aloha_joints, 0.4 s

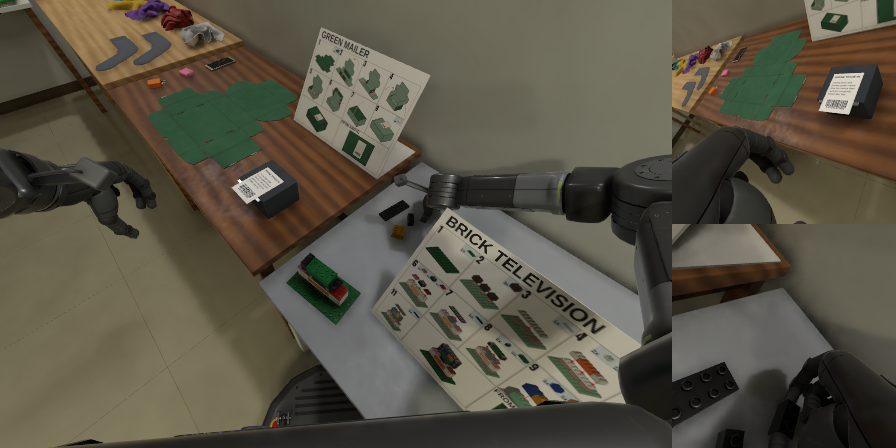R joints 83 42 -118 84 -140 55 -77, 558 -306 12, 0 0 -100, 86 -51 0, 16, tips 17 25 107, 18 67 108, 6 44 68, -10 40 60, -21 40 54. L joints 81 83 -68 137 67 -77 56, 379 301 280, 0 0 -100, -100 -1 0, 44, tips 15 -17 124, 24 -76 125, 6 -76 125, -10 -40 66, -22 -40 59. Torso joints 294. Base. Camera 86 -5 635, 58 -4 -81, -7 -100 0
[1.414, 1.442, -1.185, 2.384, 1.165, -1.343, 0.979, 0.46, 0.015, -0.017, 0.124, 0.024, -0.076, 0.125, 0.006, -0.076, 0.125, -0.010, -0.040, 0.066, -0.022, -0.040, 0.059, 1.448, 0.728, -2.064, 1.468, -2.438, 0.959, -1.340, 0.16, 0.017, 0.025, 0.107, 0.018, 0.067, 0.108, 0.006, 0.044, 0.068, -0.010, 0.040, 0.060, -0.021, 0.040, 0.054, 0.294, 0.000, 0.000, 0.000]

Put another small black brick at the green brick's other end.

[1.416, 1.442, -1.184, 2.384, 1.167, -1.344, 0.978, 0.46, 0.015, -0.017, 0.124, 0.024, -0.076, 0.125, 0.006, -0.077, 0.125, -0.010, -0.040, 0.066, -0.021, -0.040, 0.059, 1.609, 0.703, -1.993, 1.569, -2.067, 1.201, -1.368, 0.01, 0.018, 0.035, 0.103, 0.020, 0.054, 0.103, 0.006, 0.044, 0.063, -0.010, 0.041, 0.057, -0.021, 0.041, 0.052, 0.293, 0.000, 0.000, 0.000]
